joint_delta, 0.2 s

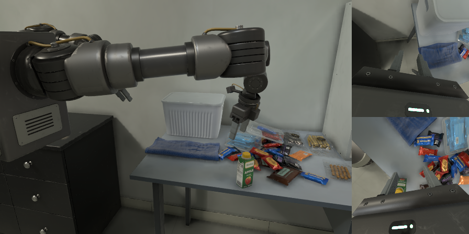R joints 105 69 -110 78 -73 18 29, 518 -560 872, 17 23 -96, 94 -32 9, 65. L joints 103 5 -99 100 -70 -24 -6, 590 -26 935, 56 -20 -81, -20 -97 10, 36. Torso joints 646. Camera -309 -697 1197, 86 40 -31, 41 -91 -2

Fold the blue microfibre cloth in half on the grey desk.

R521591511511479529505500 L515511501516495516509500 T498
